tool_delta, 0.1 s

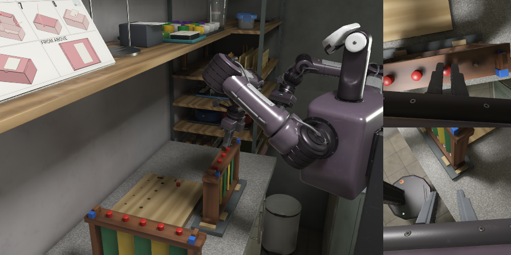R 358 533 1458, -47 79 -40, -65 0 76, 30. L 139 574 1276, -19 97 14, 58 0 81, 11. Base. Camera 828, 0 37 93, 100 0 0

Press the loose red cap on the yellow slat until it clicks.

R500500500 L500500500500500500493 B500500500
